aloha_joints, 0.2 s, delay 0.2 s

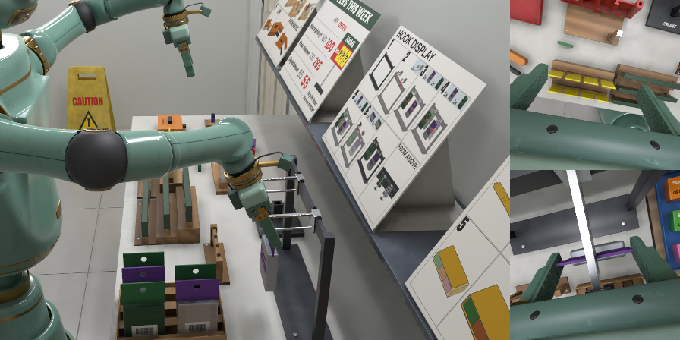R joints 109 44 -111 93 -121 72 -146, 600 -250 222, 42 0 -91, 0 -100 0, 83. L joints 121 72 -94 104 134 -117 71, 467 402 363, 26 0 -97, 0 -100 0, 110. Torso joints 361. Base. Camera 398 -1288 856, 14 89 -43, 99 -14 4
[2.114, 1.254, -1.640, 1.811, 2.332, -2.036, 1.240, 1.00, 1.907, 0.761, -1.938, 1.628, -2.119, 1.265, -2.549, 0.76, 0.361, 0.000, 0.000, 0.000]

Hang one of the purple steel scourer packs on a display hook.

[2.114, 1.254, -1.640, 1.811, 2.332, -2.036, 1.240, 1.00, 1.881, 0.691, -1.920, 1.473, -2.064, 1.247, -2.635, 0.72, 0.361, 0.000, 0.000, 0.000]
